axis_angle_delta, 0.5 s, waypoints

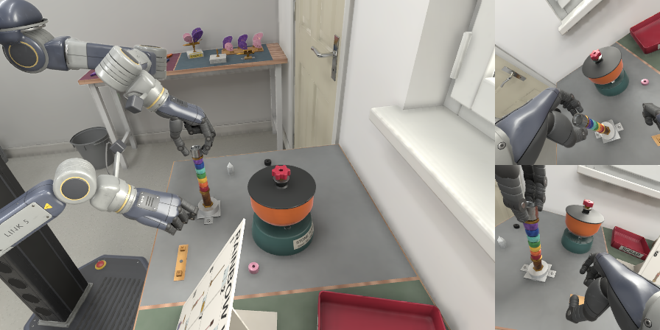R 504 -79 93, 1 37 -93, 100 -1 1, 29, tips 16 17 107, 16 78 108, 6 44 74, -10 40 66, -22 39 60. L 539 42 208, 0 0 -100, -94 -33 0, 29, tips 15 -25 125, 24 -69 125, 6 -69 126, -10 -40 66, -22 -39 60. Base. Camera 769 -540 585, -15 80 -58, 99 12 -8

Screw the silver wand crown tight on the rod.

right position: 0.0 0.0 0.1; rotation: -0.19 0.98 0.07 0.5; gripper: 2.9; thumb: 0.0 0.0 0.0; index: 0.1 0.1 0.1; middle: 0.0 0.0 0.0; ring: 0.0 0.1 -0.1; little: 0.0 0.0 0.0
left position: 0.0 0.1 0.1; rotation: 0.01 0.01 -1.00 9.6; gripper: 0.5; thumb: 0.1 -1.8 -0.5; index: -0.1 1.0 -0.2; middle: 0.0 1.1 -0.3; ring: 0.0 0.0 -0.3; little: 0.1 0.0 -0.2
base: 0.0 0.0 0.0
